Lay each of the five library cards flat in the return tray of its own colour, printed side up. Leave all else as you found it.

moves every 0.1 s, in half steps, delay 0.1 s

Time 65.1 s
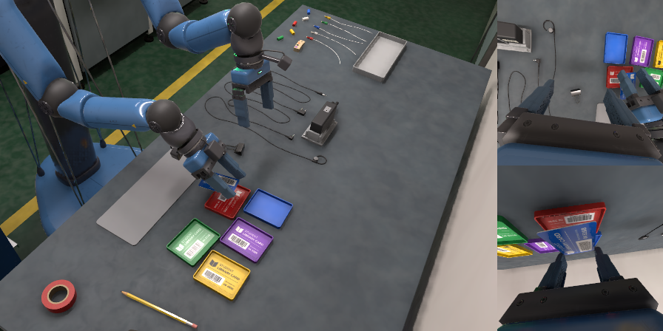C547 R512697411572563471538500593053e398675461 L516677454519595474441490420094e459662521

R599508467497514493500
R590512471497512493500
R575514475497510493500
R553518483
R531518491499504498500
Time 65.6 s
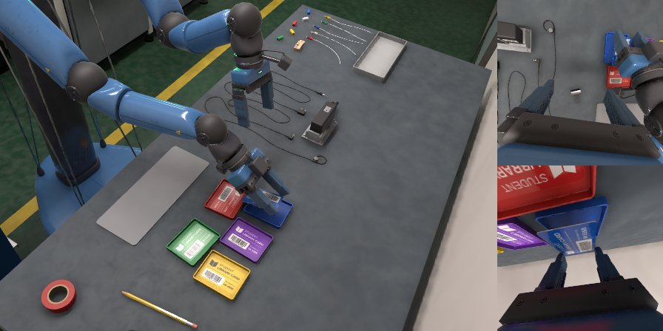C547 R534700404572558462547500588053e418657455 L516677454519595474441490420094e459662521

R512512496
hold
hold
R500500500
hold
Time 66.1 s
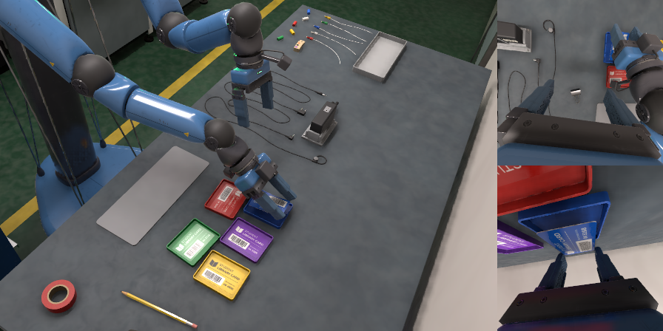C547 R536702403572558461548500588053e421654455 L516677454519595474441490420094e459662521

hold
R498510501
R498518501
R500516500
R500510500500500500510
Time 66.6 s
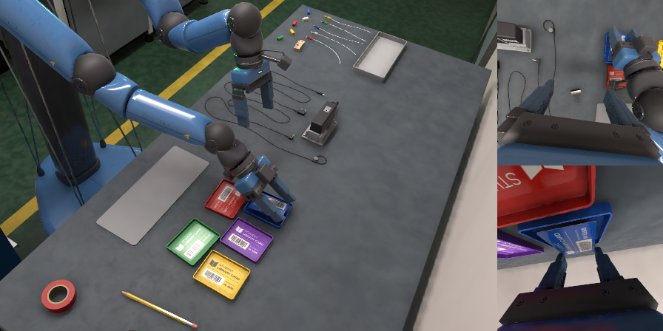C547 R536705403572558461548500588053e421654455 L516677454519595474441490420094e459662521

R500506500500500500508
hold
hold
hold
hold
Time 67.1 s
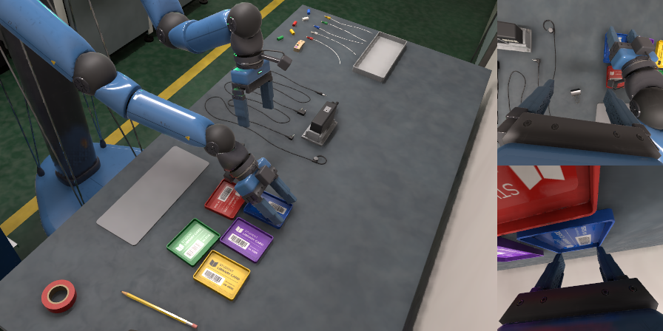C547 R536706403572558461548500588061e422652454 L516677454519595474441490420094e459662521

hold
hold
R498478501
R496454501500500500533
R477438503501500502500
R454434506502500506500
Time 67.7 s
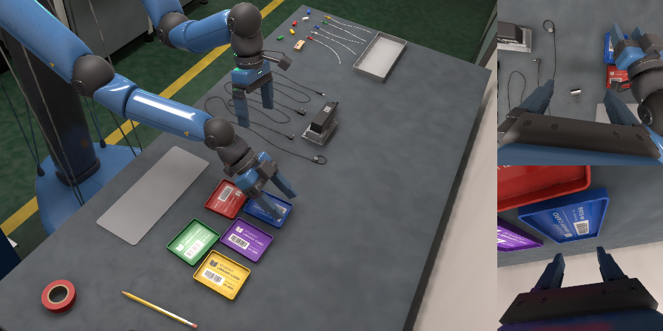C547 R534697403571558461548500588061e418658456 L516677454519595474441490420094e459662521

R428448512505500509500
R406464514506500511500
R397474516507500512500
R396474517508500514500
R394476516507500515500
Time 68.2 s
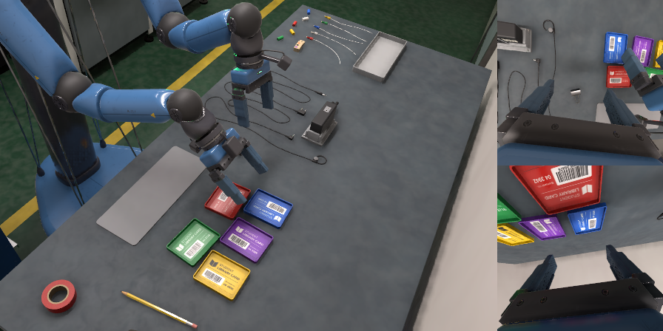C547 R509686407565567465548500588094e402673459 L516677454519595474441490420094e459662521

R397478516507500515500
R407480515507502512500
R419482511506502511500
R439488508505500509500
R458492505503500507500
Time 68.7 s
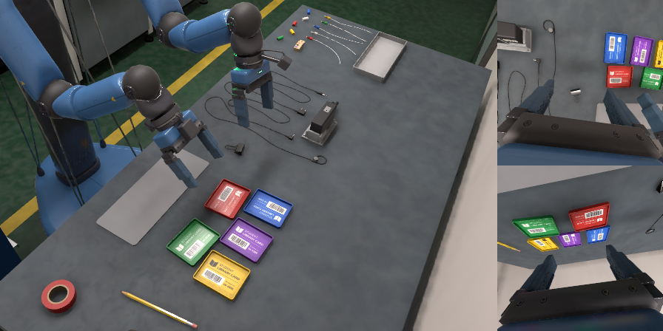C547 R486681411558575469548500588094e392679461 L516677454519595474441490420094e459662521

R480496503
hold
R500500500
hold
hold
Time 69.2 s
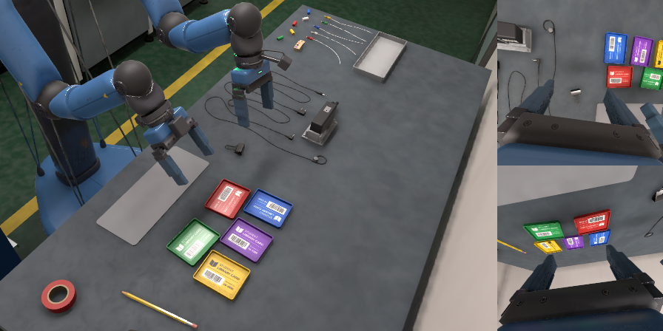C547 R483681412556577469548500588094e391679461 L516677454519595474441490420094e459662521

hold
hold
hold
hold
hold
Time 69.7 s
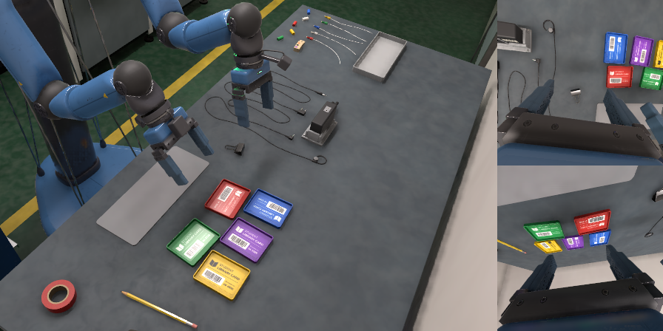C547 R483681412556577469548500588094e391679461 L516677454519595474441490420094e459662521

done
